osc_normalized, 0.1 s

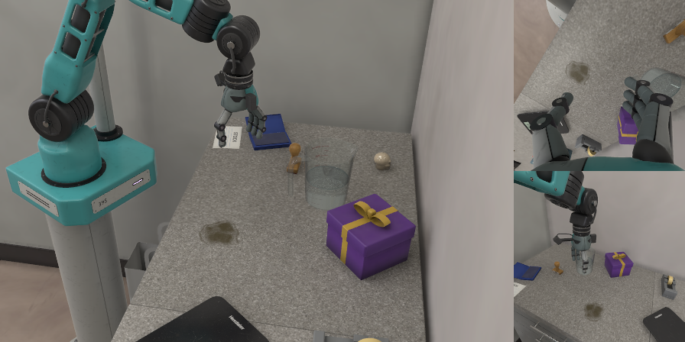R 442 167 217, 0 -1 -100, 25 97 -1, 70, tips 0 -45 122, 19 40 123, 0 40 123, -19 40 123. Camera 1169 -678 869, -52 65 -56, 78 63 0

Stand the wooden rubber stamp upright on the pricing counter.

[-0.021, 0.136, -0.039, -0.008, -0.003, -0.066, -0.25, 0.000, -0.019, -0.006, 0.000, 0.023, 0.000, 0.000, 0.023, 0.000, 0.000, 0.023, 0.000]
